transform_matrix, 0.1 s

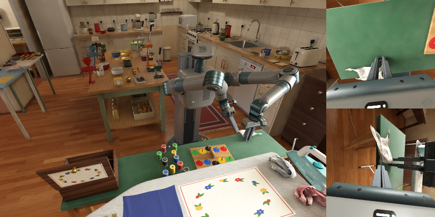R 447 128 818, 70 17 -69, 71 -14 69, 2. L 532 149 813, -4 -1 -100, -1 -100 1, 13. Base. Camera 1242 -607 1633, -82 21 -54, 27 96 -3
right matrix: -0.017 0.710 0.704 0.447 0.975 -0.145 0.169 0.128 0.222 0.690 -0.689 0.818; gripper: 0.002
left matrix: 0.999 -0.010 -0.041 0.532 -0.011 -1.000 -0.014 0.149 -0.041 0.014 -0.999 0.813; gripper: 0.013
base: 0.000 0.000 0.000

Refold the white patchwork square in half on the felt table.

right matrix: -0.017 0.709 0.705 0.447 0.975 -0.145 0.169 0.128 0.222 0.690 -0.689 0.818; gripper: 0.001
left matrix: 0.999 -0.010 -0.036 0.531 -0.010 -1.000 -0.009 0.148 -0.036 0.009 -0.999 0.813; gripper: 0.008
